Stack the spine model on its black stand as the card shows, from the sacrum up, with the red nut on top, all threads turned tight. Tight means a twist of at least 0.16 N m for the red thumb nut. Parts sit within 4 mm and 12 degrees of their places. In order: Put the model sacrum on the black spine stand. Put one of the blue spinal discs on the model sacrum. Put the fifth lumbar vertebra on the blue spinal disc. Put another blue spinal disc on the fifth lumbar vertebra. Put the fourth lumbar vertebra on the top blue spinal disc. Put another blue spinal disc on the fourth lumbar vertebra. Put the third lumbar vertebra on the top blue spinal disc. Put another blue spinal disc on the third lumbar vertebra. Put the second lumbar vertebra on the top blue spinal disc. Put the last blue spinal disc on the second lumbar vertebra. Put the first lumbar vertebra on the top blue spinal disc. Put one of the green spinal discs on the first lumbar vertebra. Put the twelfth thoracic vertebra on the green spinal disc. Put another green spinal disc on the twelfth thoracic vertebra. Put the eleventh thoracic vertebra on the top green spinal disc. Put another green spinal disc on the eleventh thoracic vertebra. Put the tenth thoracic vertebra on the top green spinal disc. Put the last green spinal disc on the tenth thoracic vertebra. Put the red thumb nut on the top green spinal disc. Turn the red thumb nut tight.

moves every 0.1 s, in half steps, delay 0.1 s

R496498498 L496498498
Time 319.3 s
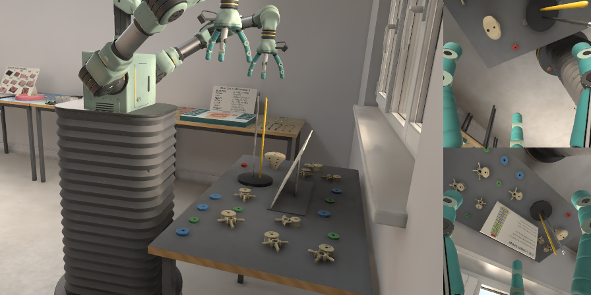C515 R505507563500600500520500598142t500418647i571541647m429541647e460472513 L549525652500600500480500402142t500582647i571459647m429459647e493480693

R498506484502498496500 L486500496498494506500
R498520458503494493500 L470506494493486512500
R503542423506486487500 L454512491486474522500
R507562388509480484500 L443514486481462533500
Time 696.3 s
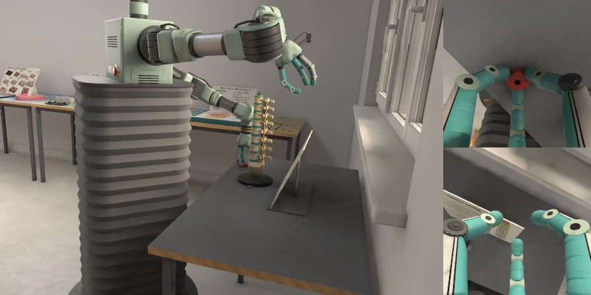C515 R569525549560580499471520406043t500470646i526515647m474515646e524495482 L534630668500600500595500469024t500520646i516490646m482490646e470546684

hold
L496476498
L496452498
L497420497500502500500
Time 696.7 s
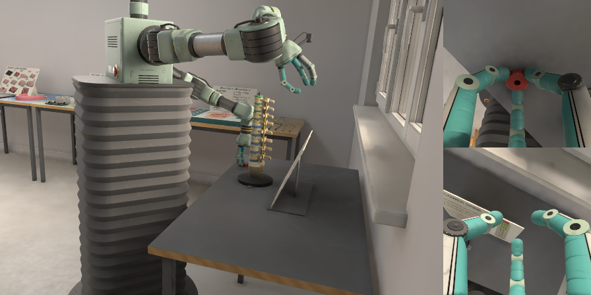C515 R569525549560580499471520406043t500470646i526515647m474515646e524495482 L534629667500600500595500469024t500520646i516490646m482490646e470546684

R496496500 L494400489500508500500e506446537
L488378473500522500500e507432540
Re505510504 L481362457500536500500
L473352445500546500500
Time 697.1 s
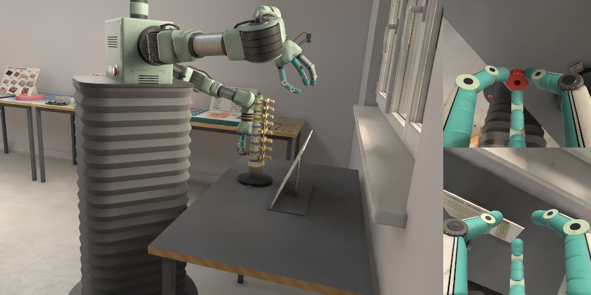C515 R569525549560580499471520406043t500470646i526515647m474515646e524495482 L534612665501600500593500463024t500520646i516490646m482490646e470538691

L468350436499554502500
L463352434499556502500
L460352435499560502500
L457352438499560502500
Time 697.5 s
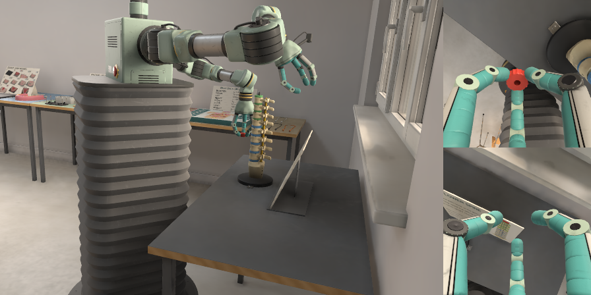C515 R569525549560580499471520406043t500470646i526515647m474515646e524496482 L529588654501600500578499437024t500520646i516490646m482490646e472524696

L458350441499560502500
L460348441499560502500
L463346443498562504500
L472346444500566504500
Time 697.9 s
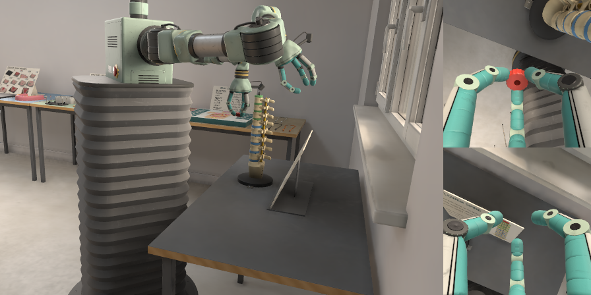C515 R569525549560580499471520406043t500470646i526515647m474515646e524496482 L523563645501600500552500414024t500520646i516490646m482490646e475508697

L480348446501570503500
L499364445499574502500i485510492e531426448
L520384443499576502500e538460438
L549420441499574502500e553502416
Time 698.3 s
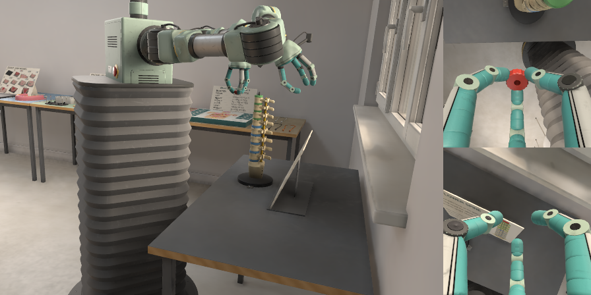C515 R569525549560580499471520406043t500470646i526515647m474515646e524496483 L520539635500600500514500401024t500520646i516490646m482490646e478490692

L572448439500568500500e564542397
L577480446498554499500e559568397
L568498457499538497500e549570406
L549508473499520497500e533556429
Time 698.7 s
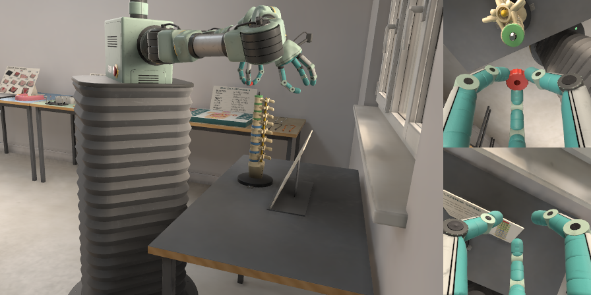C515 R569525549560580499471520406043t500470646i526515647m474515646e524496483 L532531625499600500476500403024t500520646i516490646m482490646e487493677

L529508484501510498500
L512504492
hold
L498500499
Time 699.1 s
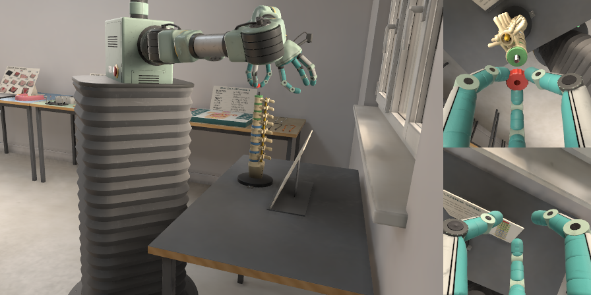C515 R569525549560580499471520406043t500470646i526515647m474515646e524496483 L538532622500600500470500405024t500520646i516490646m482490646e491500668

hold
hold
hold
L506498492501502498500
L514502482
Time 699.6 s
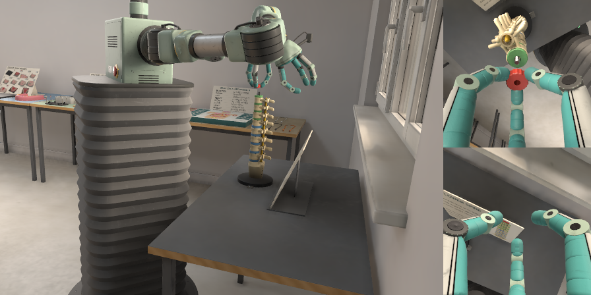C515 R569525549560580499471520406043t500470646i526515647m474515646e524496483 L538532622500600500470500405024t500520646i516490646m482490646e491501668

L515506480
L510510487
L502510494
L500512500
